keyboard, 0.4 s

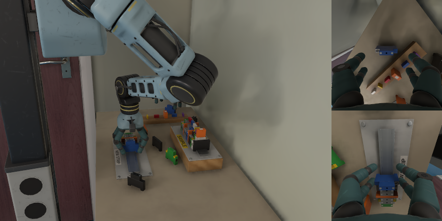R -104 495 852, 1 100 1, -98 1 -21, 39, tips 19 -27 131, 19 28 131, -19 33 132, -19 -33 132. L 24 477 1236, 0 100 0, 78 0 -62, 91, tips 19 54 131, 19 -54 131, -19 -54 131, -19 53 131. Base. Camera 542, 1 39 92, 100 -3 0

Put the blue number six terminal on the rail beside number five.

R> a1 f6 w4 L> f4 w1 x25 thumb 0 -14 0 index 0 12 0 middle 0 12 0 ring 0 -12 0
